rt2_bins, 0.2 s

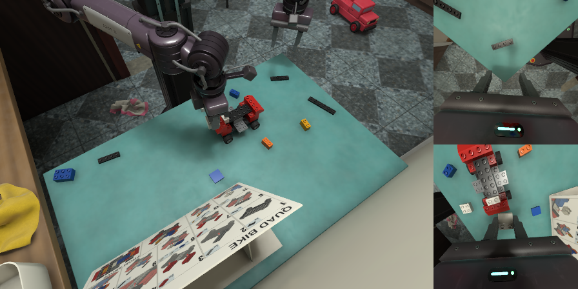R 338 -86 120, 1 0 -100, 97 -25 1, 31. L 204 279 96, 0 0 -100, -78 -62 0, 60. Base. Camera 651 -261 644, -41 24 -88, 54 84 -2

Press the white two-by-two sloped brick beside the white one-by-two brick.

0 122 161 129 128 129 152 207 128 128 128 128 128 128 115 128 128 128
